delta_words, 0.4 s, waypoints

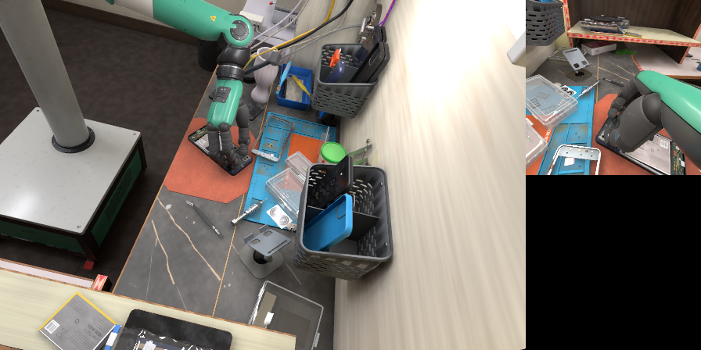R 38 581 503, 34 90 -28, -50 -8 -86, 23, tips 22 36 152, 30 79 153, 6 80 153. Camera 617, 13 78 61, 99 -17 0

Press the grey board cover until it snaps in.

R down 10 away 1 tipaway 0 open 5t500498501i500503501m499503502
